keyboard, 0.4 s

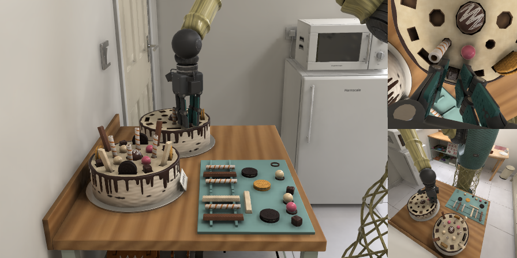R -26 403 1155, -1 100 0, 86 1 51, 23. Base. Camera 512, -1 35 94, 100 2 0

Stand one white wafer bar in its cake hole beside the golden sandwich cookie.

> r9 s1
